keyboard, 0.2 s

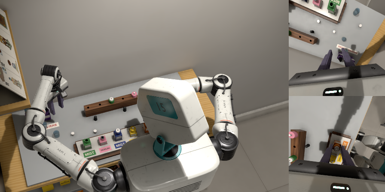R 125 1628 1053, 0 100 0, 47 0 -88, 36. L -300 1568 1075, 0 100 0, -64 0 -77, 41. Base. Camera 1728, 5 80 60, 100 -7 0

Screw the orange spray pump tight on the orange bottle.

R> a1 q18
